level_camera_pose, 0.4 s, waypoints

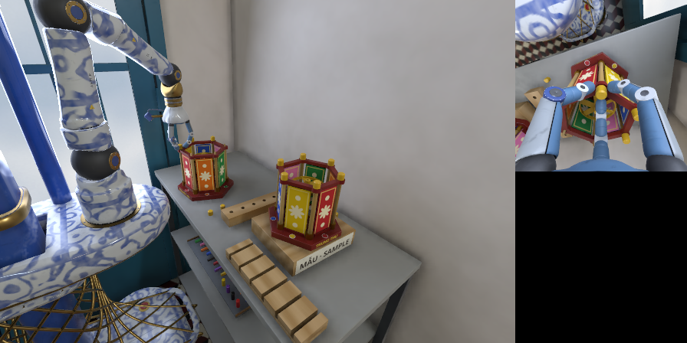R -292 345 888, 0 100 0, 19 0 98, 24, tips 0 -19 146, 17 10 146, -18 10 146. Base. Camera 542, 1 46 89, 100 -2 0
R427586472500600500519500598024t500500500i500500500m500500500 B500500500

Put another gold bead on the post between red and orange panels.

R429578466500600500520500598027t500498500i502501500
